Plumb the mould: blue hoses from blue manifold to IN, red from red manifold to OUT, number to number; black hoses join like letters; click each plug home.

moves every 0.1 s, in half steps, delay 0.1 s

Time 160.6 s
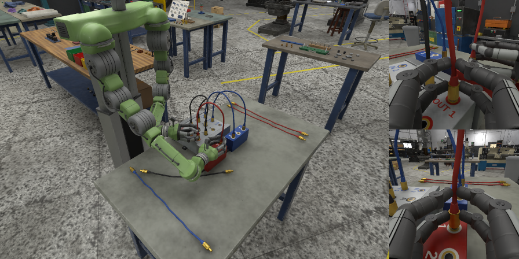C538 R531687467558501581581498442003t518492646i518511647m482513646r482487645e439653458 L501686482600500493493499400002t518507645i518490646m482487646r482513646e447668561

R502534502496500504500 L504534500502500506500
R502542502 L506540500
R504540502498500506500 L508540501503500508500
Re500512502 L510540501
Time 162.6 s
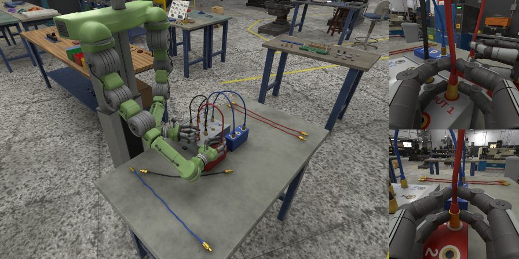C538 R530688467558502581581497442003t518492646i518510647m482513646r482488645e439655458 L502689481600502493493497400002t518507645i518490646m482485646r482511645e447667559

L506540504
L504536504504500504500
R502504500 L499518508504500500500r500448449
R500500500 L497500508504500498500
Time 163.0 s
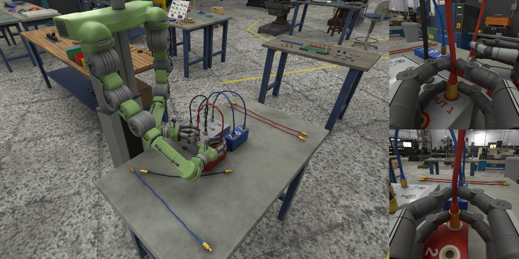C538 R530688467558501581581497442003t518492646i518510647m482513646r482488645e439655458 L502689482600502493493498400002t518507645i518490646m482485646r482511645e447667559

L496492506502500498500
R498498502 L496490506500500498500
hold
hold
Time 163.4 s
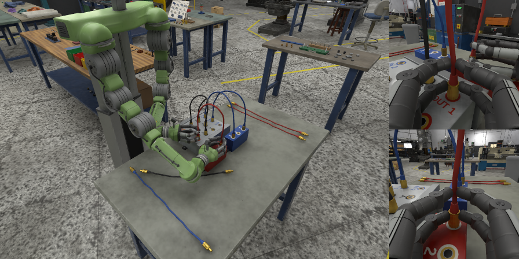C538 R531688466558501581581498442003t518492646i518511647m482512646r482487645e438656459 L502688482600501493493499400002t518507645i518489646m482486646r482512645e447668561

hold
Rt500541468i500447449m500449454r500550456 L496492504t501462470i500553450m500553454r500449456
R496498502t500520487i500468478m500469481r500530482 L494492504t501483488i500532479m500532480r500470481
Rt500490498i500504497m500503498r500497499 Lt501511500i500496498m500498499r500503499
R494498498t500479500i500519500m500517501r500483502 L490490503t501522501i500480500m500484501r500517501
R483494485t500476501i500523501m500520501r500481502 L474490504t501524502i500476501m500480501r500518501
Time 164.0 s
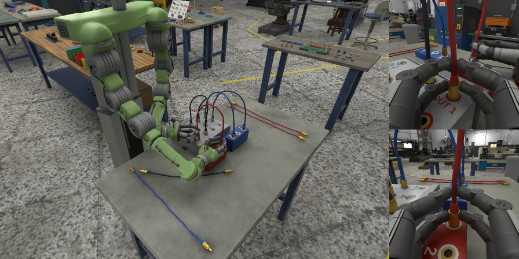C538 R531688466558501581581498442004t518490645i518510646m482513646r482486645e438656459 L502688482600501493493499400004t518510645i518490645m482487645r482515645e447667561

R472492468t500483502i500521502m500518502r500483502 L456492505t500516501m500482501r500517501
R469488456498498504500t500495500i500508500m500507500r500494500 L446488504t500504501i500492501m500493501r500507501
R473480452496494506500t500501500i500501500m500501500 L443480506500500498500t500499500i500499500m500499500r500501500
R495470462489492511500i500498500m500498500r500502500 L455470511500500496500i500502500m500502500r500498500
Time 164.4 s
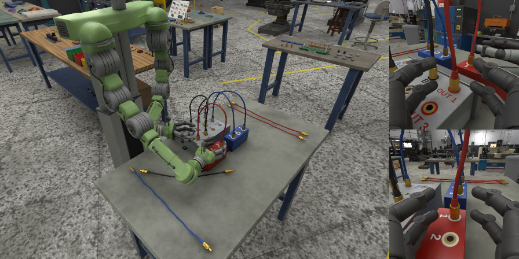C538 R526687460558502581581498442048t518468646i518532647m482532647r482468647e437655456 L494686483600501493493499400048t519532646i518468646m482468646r482532646e445667561

R518462473483490519500 L469462516500500494500
R537454484478488525500r500501500 L481456521499502490500
R549448493474488526500 L487456521499502488500
R556444500470490528500 L489458521501502488500
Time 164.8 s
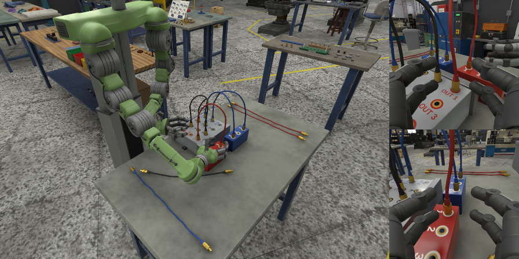C538 R529679453550520584586503449045t518470646i518530647m482530647r482470647e444644450 L486677486600495491491499400045t519530646i518470646m482470646r482530646e445666565

R558442504468492530500 L489462519501502488500
R557442512468496530500 L491464519499502488500
R559440520464500530500 L491466517499504488500
R556438528462504528500 L491470517501504488500
